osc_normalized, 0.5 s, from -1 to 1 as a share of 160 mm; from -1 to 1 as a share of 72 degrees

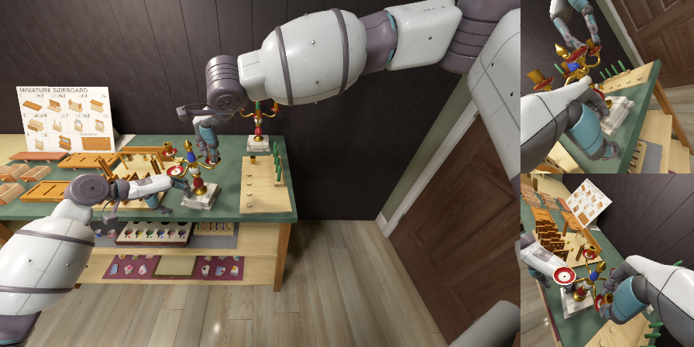R 740 -105 226, 0 1 -100, 99 16 0, 16, tips 21 39 154, 34 75 154, 8 76 154. L 770 41 43, 13 -34 -93, -30 88 -36, 61, tips 22 -17 153, 30 -99 154, 6 -99 155. Base. Head -24 40. Camera 217 -36 561, 71 -32 -64, -41 -91 0

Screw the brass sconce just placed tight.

[-0.001, 0.006, -0.003, -0.002, 0.002, -0.405, 0.75, -0.009, 0.001, -0.003, -0.006, -0.014, 0.007, 0.006, 0.006, 0.001, 0.000, 0.000, 0.000, 0.000, 0.000, 0.000, 0.02, 0.000, 0.000, 0.000, 0.000, 0.000, 0.000, 0.000, 0.000, 0.000, 0.000, 0.000, 0.000, 0.000, 0.000]
